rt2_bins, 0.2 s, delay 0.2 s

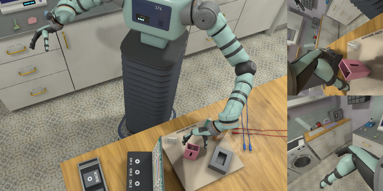R 404 -388 1259, 81 10 -58, -8 -96 -28, 81, tips 13 -10 103, 18 89 104, 3 90 105. L 444 378 1005, 38 6 -92, -16 99 0, 80, tips 12 7 104, 18 -85 106, 4 -86 106. Base. Camera 986 329 2040, -55 -21 -81, -38 92 2

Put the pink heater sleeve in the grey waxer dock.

0 128 128 128 128 128 128 0 128 128 128 128 128 128 128 128 128 129 128 127 128 128 126 0 128 128 128 128 128 128 128 128 128 128 128 128
